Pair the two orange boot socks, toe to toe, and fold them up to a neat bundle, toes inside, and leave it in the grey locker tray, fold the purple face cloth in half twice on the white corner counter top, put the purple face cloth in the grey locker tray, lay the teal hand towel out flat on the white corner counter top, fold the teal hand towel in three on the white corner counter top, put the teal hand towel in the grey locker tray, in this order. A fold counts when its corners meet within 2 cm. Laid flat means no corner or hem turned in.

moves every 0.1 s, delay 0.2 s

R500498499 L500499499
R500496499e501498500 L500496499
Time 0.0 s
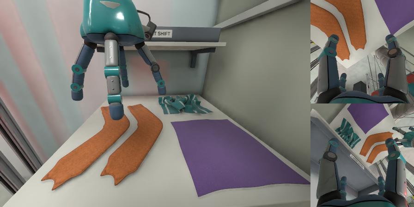C524 R516447351500600500402500481126t500427623i572500623m500572623r428500623e545425293 L486515296500600499598500519126t500573623i573500623m500427623r427500623e415456282 E489524

R500489499e502492501 L500489499e500496500
R501480498e500487502 L501481499e500490500
R501474498e491490503 L501475499e500484499
R500472499e489489501 L500472499e500481499
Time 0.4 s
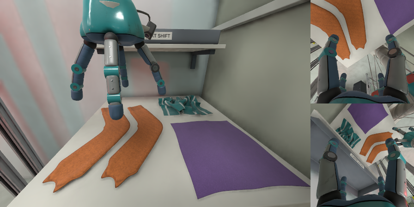C524 R516447351500600500402500481126t500427623i572500623m500572623r428500623e545427293 L486515295500600499598500519126t500573623i573500623m500427623r427500623e415458282 E489524

R499472499e495482499 L500472499e500480499
R500474500e500478499 L500474499e500481499
R501477500e500479500 L501477499e500482500
R500483500e499482501 L500483499e500485500
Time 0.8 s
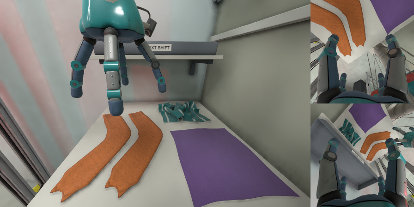C524 R516446350500600501402500481126t500427623i572500623m500572623r428500623e542431293 L486513296500600499598500519126t500573623i573500623m500427623r427500623e415460282 E489524

R499491500 Le500494500
hold
hold
hold
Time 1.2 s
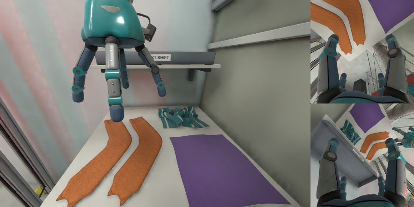C524 R516448351500600500402500481126t500427623i572500623m500572623r428500623e542431294 L486516296500600499598500519126t500573623i573500623m500427623r427500623e415461282 E489524

L500497499
hold
B494500500
B481500499
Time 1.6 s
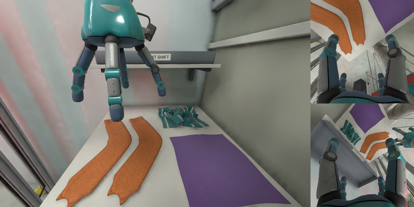C524 R516448351500600500402500481126t500427623i572500623m500572623r428500623e542431294 L486515296500600499598500519126t500573623i573500623m500427623r427500623e415461282 E489524

B466500498
B455500498
B447500497
B443500496
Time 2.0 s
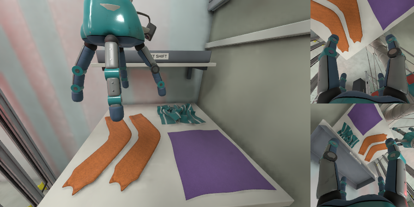C524 R516448351500600500402500481126t500427623i572500623m500572623r428500623e542430295 L486515295500600499598500519126t500573623i573500623m500427623r427500623e415461284 E489524

B445500495
B452500495
B463500496
B478500497
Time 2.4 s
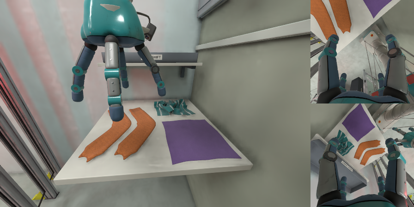C524 R516448351500600500402500481126t500427623i572500623m500572623r428500623e541431296 L486515296500600499598500519126t500573623i573500623m500427623r427500623e414461285 E489524

B491500500
B498500509
B500500522
L500498497 B500500538
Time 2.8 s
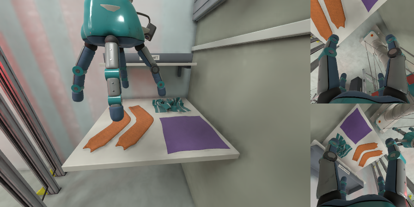C524 R516448351500600500402500481126t500427623i572500623m500572623r428500623e542431294 L486515296500600499598500519126t500573623i573500623m500427623r427500623e415461282 E489524

R499496495 B501501550
R498498498 B501503559
R498500502500500500500 L499500502 B501504567
R499500501 B501506573
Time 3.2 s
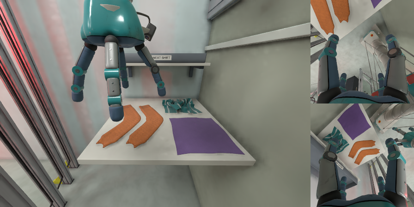C524 R516447351500600501402500481126t500427623i572500623m500572623r428500623e543431293 L486515296500600499598500519126t500573623i573500623m500427623r427500623e416462285 E489524

L499498498 B501509573
B501512571
B501515572
R499499500 B501517571
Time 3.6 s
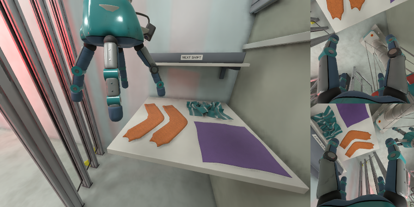C524 R515448351500600500402500481126t500427623i572500623m500572623r428500623e544431293 L485515296500600499598500519126t500573623i573500623m500427623r427500623e416461284 E489524

B502520567
B503522560
B504525547
B503527533
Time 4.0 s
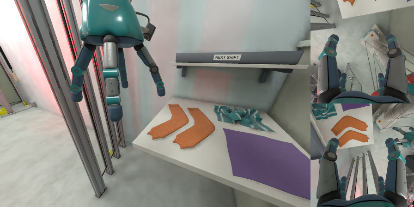C524 R515448351500600500402500481126t500427623i572500623m500572623r428500623e544431293 L485515296500600499598500519126t500573623i573500623m500427623r427500623e416461284 E489524

R502498500 B502529519
B502529513
B504530509
B511531508
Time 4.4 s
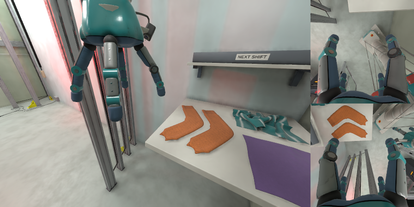C524 R515448351500600500402500481126t500427623i572500623m500572623r428500623e542431293 L485515296500600499598500519126t500573623i573500623m500427623r427500623e415461282 E489524

B523532507
B536531507
B546531511
B554531517
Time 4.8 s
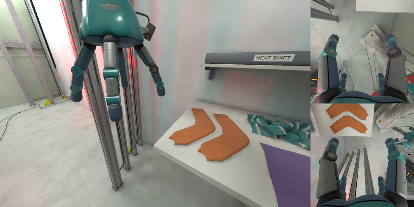C524 R515447351500600501402500481126t500427623i572500623m500572623r428500623e543431292 L485515296500600499598500519126t500573623i573500623m500427623r427500623e415462282 E489524

L500499500 B561531520
B565532522
B566532524
B564533523
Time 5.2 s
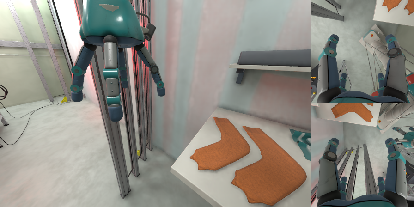C524 R515448351500600501402500481126t500427623i572500623m500572623r428500623e543431290 L485515296500600499598500519126t500573623i573500623m500427623r427500623e416462280 E489524

B559533518
B552534511
R501497496 B543535504
B531535496
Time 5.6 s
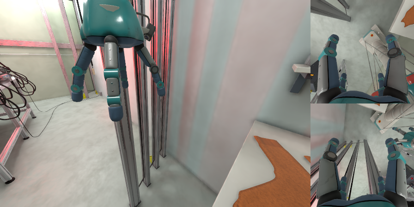C524 R515448351500600500402500481126t500427623i572500623m500572623r428500623e543430290 L485515296500600499598500519126t500573623i573500623m500427623r427500623e416461280 E489524

B517536488
R502497495 B506536479
B501537471
Re504497500 B499536474
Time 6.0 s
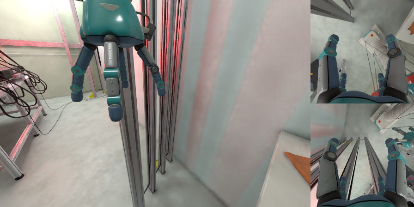C524 R515448351500600500402500481126t500427623i572500623m500572623r428500623e542430293 L486515295500600499598500519126t500573623i573500623m500427623r427500623e415461281 E489524

B500534476
L499499500 B501534471
B501533458
R503498498 B501532449
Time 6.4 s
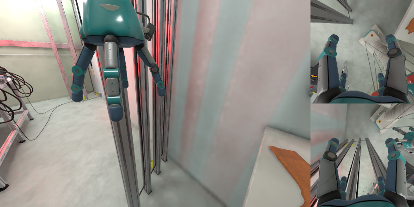C524 R515448351500600500402500481126t500427623i572500623m500572623r428500623e542430293 L485515296500600499598500519126t500573623i573500623m500427623r427500623e414461281 E489524

R504498498 B502530449
L500499500 B503528443
B503526432
B504524425
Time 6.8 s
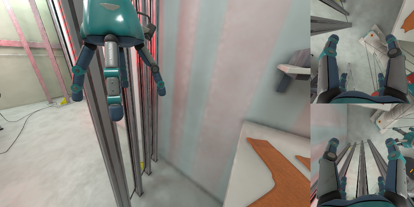C524 R516448351500600500402500481126t500427623i572500623m500572623r428500623e542429294 L486515296500600499598500519126t500573623i573500623m500427623r427500623e414461281 E489524

B505521426
L499499500 B506519420
R500499500500501500500 B507517414
B508514410
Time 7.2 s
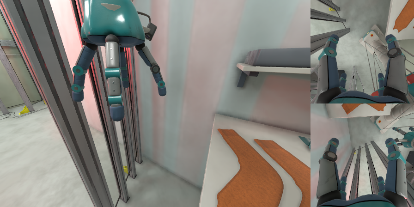C524 R516448351500600500402500481126t500427623i572500623m500572623r428500623e543428294 L486515296500600499598500519126t500573623i573500623m500427623r427500623e414461280 E489524

B508511409
B509508409
R499499500 L500499500 B510504410
B511502410
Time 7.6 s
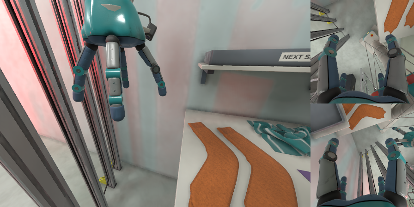C524 R516448351500600500402500482126t500427623i572500623m500572623r428500623e544427294 L486515296500600499598500519126t500573623i573500623m500427623r427500623e413461279 E489524

B511499411
B511496415
B511493420
B510490427
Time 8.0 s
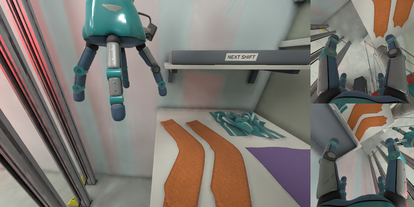C524 R516448351500600500402500482126t500427623i572500623m500572623r428500623e543427294 L486515296500600499598500519126t500573623i573500623m500427623r427500623e413461279 E489524

B510487434
B509484442
B508481453
B507479459
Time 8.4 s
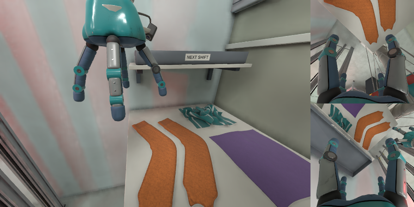C524 R516448351500600500402500482126t500427623i572500623m500572623r428500623e544427294 L486515296500600499598500519126t500573623i573500623m500427623r427500623e414461279 E489524

B506477462
B505475469
B504474471
R499498498 B504472473
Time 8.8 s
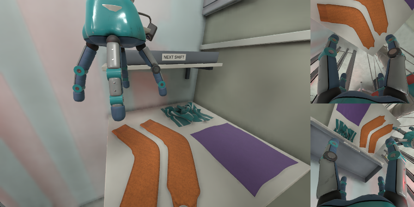C524 R516448351500600500402500482126t500427623i572500623m500572623r428500623e545427293 L486515296500600499598500519126t500573623i573500623m500427623r427500623e415461281 E489524

R500498497500499500500 B505471474
R501498498 B505470479
B505469488
R498499499
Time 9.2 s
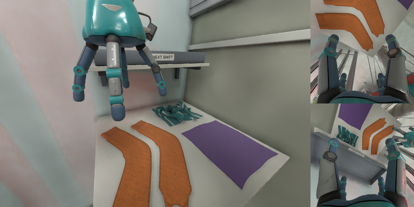C524 R516448351500600500402500481126t500427623i572500623m500572623r428500623e545427293 L486515296500600499598500519126t500573623i573500623m500427623r427500623e415461282 E489524

hold
L500498498
Re497504501
hold
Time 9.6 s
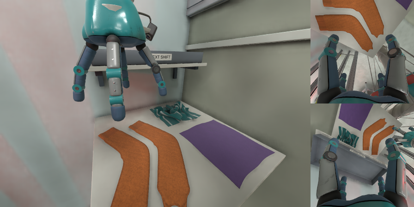C524 R516448351500600500402500481126t500427623i572500623m500572623r428500623e544428293 L486515296500600499598500519126t500573623i573500623m500427623r427500623e415461282 E489524

hold
hold
hold
hold
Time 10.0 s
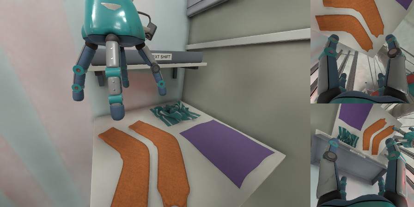C524 R516448351500600500402500481126t500427623i572500623m500572623r428500623e544429293 L486515296500600499598500519126t500573623i573500623m500427623r427500623e415461282 E489524

hold
B500500500
Ri505500498r495500498
Ri512500494r488500494
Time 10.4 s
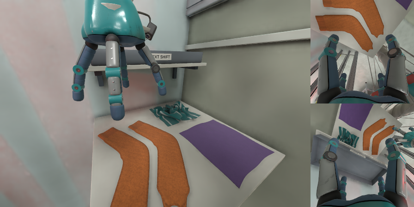C524 R516448351500600500402500481126t500427623i572500623m500572623r428500623e544429293 L486515296500600499598500519126t500573623i573500623m500427623r427500623e415461282 E489524

R496500498500499500500i517500491r483500491e493506501 L498498499500499500500
R494501501i512500493r488500493 L496500501
Ri510500493r490500493
R504497496i505500496r495500496 L502498497
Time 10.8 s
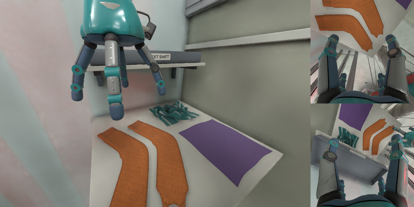C524 R515448351499600500402499480126t500427623i586500617m500572623r414500617e543430293 L486515296500600499598500520126t500573623i573500623m500427623r427500623e415461282 E489524

R504498498i506500495r494500495 L503498498
R502499501500501500500e506495500 L502499501500501500500
R501501501500500500500t500505500i505500495m500495500r495500495e510491500 L500501502501500500500t500495500i495500500m500505500r505500500
R502504497500495500500t500512500m500488500e522481496 L498506502503497500500t500488500i488500500m500512500r512500500
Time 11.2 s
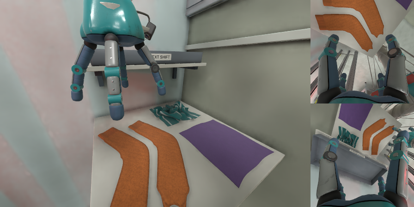C524 R516448351500600500402500481126t500427623i591500613m500572623r409500613e542430294 L486515296500600499598500520126t500573623i573500623m500427623r427500623e415461282 E489524

R501508492500491500500t500512500m500489500e531476493 L496511503505493499500t500488500i488500500m500512500r512500500
R500511491501490500500t500510499m500490499e529479493 L495514505506492498500t500490500i489500500m500511500r511500500
R500513492501489500500t500507500m500490500 L495515507506492499500t500494500i489500500m500511500r511500500
R500513493500489500500t500505500m500489500 L495515507506492499500t500495500i489500500m500511500r511500500
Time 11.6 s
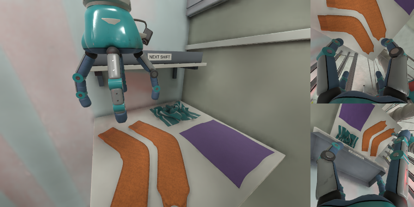C524 R516451349500600500404500473109t500439623i592500612m500561624r408500612e551423292 L485519297501600504597498526108t500561623i561500623m500439623r439500623e414462282 E489524

R501512492500489500500t500505500m500488500 L495514506507491499500t500495500i489500500m500511500r511500500
R501520488500483500500t500506500m500489500 L492523510511487498500t500494500i489500500m500511500r511500500
R501533481500473500500t500507500m500489500 L488538517516480497500t500493500i489500500m500511500r511500500
R501542478500467501500t500508500m500488500 L485549521519475497500t500492500i488500500m500512500r512500500
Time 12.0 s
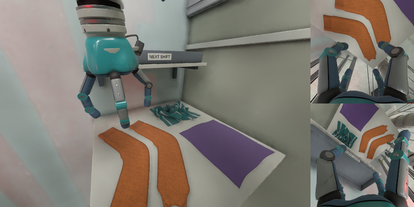C524 R516457346500600500410500457088t500447623i592500612m500548623r408500612e559419290 L482526301501599514592493538088t500554624i548500623m500452623r452500623e411465281 E489524

R501544477500465500500t500508500m500488500 L485551522520473497500t500491500i488500500m500512500r512500500
R501544477500465500500t500508500m500488500 L485550522521473496500t500492500i488500500m500512500r512500500
R501544477500465500500t500510500m500494500 L484550522521474496500t500489500i494500500m500506500r506500500
R501544477500466500500t500512500m500495500e514509506 L489537516516481497500t500488500i495500500m500505500r505500500
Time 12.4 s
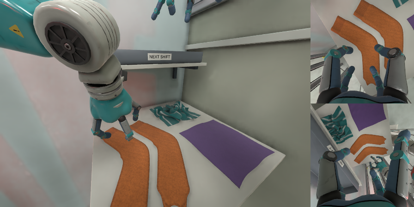C524 R517476337500600500441500419066t500456623i592500612m500535624r408500612e571418290 L476547311495591540572475565065t500544624i535500624m500465624r465500624e409477281 E489524

R501544477500466500500t500512500m500497500 L495516507508491499500i498500499m500502499r502500499
R501544477500465500500t500507498i503500497m500486496r497500497 Lt500493498i486500496m500514496r514500496
R501544477500465500500t500503500i504500496m500499500r496500496 Lt500496500i498500500m500501500r501500500
R501544477500466500500t500502500i503500497r497500497 L501499499500500500500t500492498i491500497m500509497r509500497
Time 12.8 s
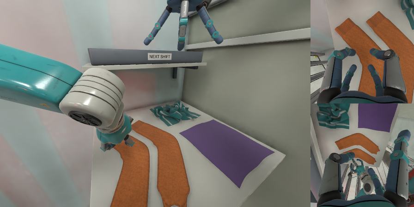C524 R517495328500600500489500401046t500470623i592500612m500528623r408500612e578421293 L472559317487583554556461573046t500531624i529500623m500471623r471500623e411490280 E489524

R501544477500466500500t500501501 Lt500499500i505500501m500495501r495500501
R501544477500465500500 L500498499m500496501r496500501
R501544477500465500500m500501500e495518512 Lt500502501i506500502
R501544477500466500500
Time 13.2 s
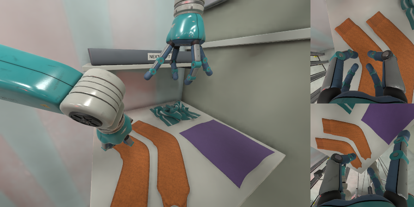C524 R518515318500600500540500408042t500472623i592500612m500527623r408500612e580429298 L472559317487583554556461573036t500526622i523500622m500476622r476500622e411490280 E489524

R501544477500466500500
R501545477500465500500
R501545477500465500500
R501544477501466500500
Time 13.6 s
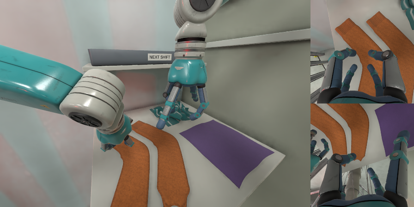C524 R518535308500600500580500440043t500472623i592500612m500528623r408500612e578438303 L472559317487583554556461573041t500527623i528500623m500473623r473500623e411490280 E489524

R501543477501466500500e481526509
R501532483500475500500e485519506
R501514492500489500500
hold
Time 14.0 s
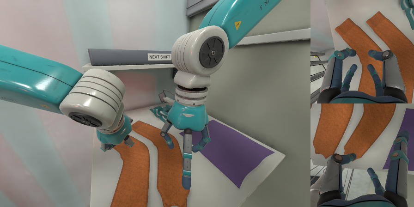C524 R518554299500600500599500487043t500472623i592500612m500528623r408500612e571449308 L472559317487583554556461573041t500527623i528500623m500473623r473500623e411490280 E489524

R501498499500500500500
R500498499
hold
hold
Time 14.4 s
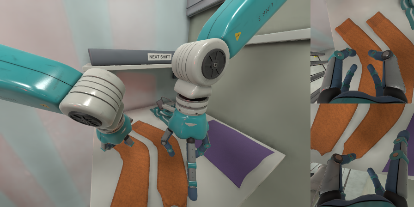C524 R519556298500600500600500492043t500472623i592500612m500528623r408500612e569451308 L472559317487583554556461573041t500527623i528500623m500473623r473500623e411490280 E489524

hold
R500498499 L501498499
hold
hold
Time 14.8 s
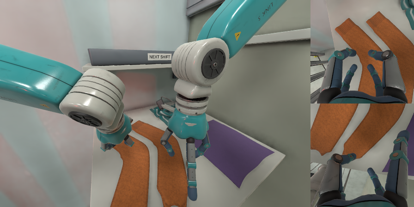C524 R519556298500600500600500492043t500472623i592500612m500528623r408500612e569451308 L472559317487583554556461573041t500527623i528500623m500473623r473500623e411490280 E489524

R501498499
E503510
E509533
E516558
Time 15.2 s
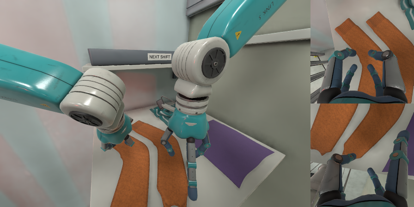C524 R519555298500600500600500491043t500472623i592500612m500528623r408500612e569451308 L472559317487583554556461573041t500527623i528500623m500473623r473500623e411490280 E489524

E519570
E516560
hold
hold
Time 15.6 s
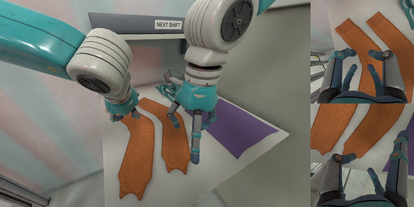C537 R523551298500600500599500485043t500472623i592500612m500528623r408500612e574446305 L478554320491583555560461570041t500527623i528500623m500473623r473500623e415485287 E493537

hold
hold
hold
hold
